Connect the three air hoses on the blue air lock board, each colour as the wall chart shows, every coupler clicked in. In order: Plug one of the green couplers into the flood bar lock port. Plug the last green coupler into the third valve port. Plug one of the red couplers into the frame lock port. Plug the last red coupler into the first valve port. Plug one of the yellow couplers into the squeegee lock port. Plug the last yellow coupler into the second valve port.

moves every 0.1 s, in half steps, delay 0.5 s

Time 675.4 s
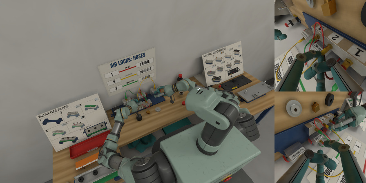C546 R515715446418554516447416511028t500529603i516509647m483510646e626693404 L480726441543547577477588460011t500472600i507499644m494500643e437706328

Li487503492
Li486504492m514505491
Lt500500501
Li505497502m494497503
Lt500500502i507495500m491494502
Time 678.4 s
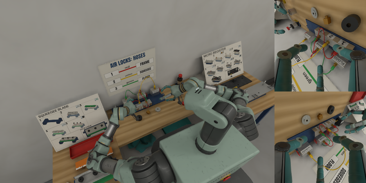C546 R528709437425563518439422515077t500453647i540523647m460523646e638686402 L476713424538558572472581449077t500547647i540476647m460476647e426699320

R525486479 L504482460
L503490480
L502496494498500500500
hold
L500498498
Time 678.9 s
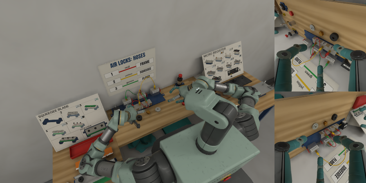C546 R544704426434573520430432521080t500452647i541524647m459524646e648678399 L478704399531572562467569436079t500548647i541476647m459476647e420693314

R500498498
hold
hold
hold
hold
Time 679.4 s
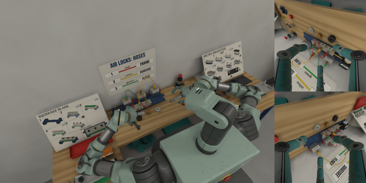C546 R546702424436574520429433522080t500452647i541524647m459524646e651676398 L478702395530574560466567434079t500548647i541476647m459476647e418690314

hold
hold
hold
hold
hold
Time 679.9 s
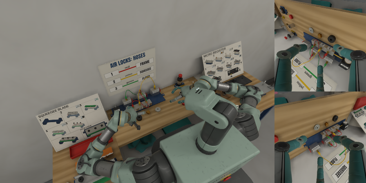C546 R546703424436574520429433522080t500452647i541524647m459524646e651676398 L478702395531574560466567434079t500548647i541476647m459476647e418690314

hold
hold
hold
hold
hold
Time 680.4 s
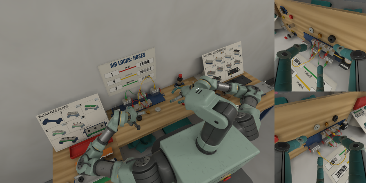C546 R546703424436574520429433522080t500452647i541524647m459524646e651676398 L478702395531574560466567434079t500548647i541476647m459476647e418690314

done
